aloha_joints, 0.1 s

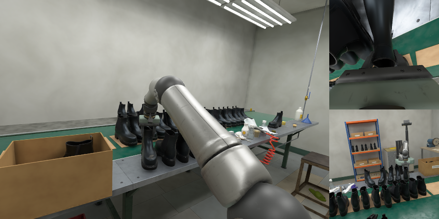R joints 6 57 -22 52 19 57 -1, 763 -203 134, 26 -11 -96, 38 92 0, 54. Torso joints 513. Base. Camera -43 270 451, 80 -58 -17, -57 -82 6
[0.102, 1.001, -0.376, 0.914, 0.331, 0.994, -0.017, 0.49, 0.513, 0.000, 0.000, 0.000]

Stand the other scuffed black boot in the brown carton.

[0.102, 0.996, -0.377, 0.910, 0.330, 1.002, -0.016, 0.42, 0.513, 0.000, 0.000, 0.000]
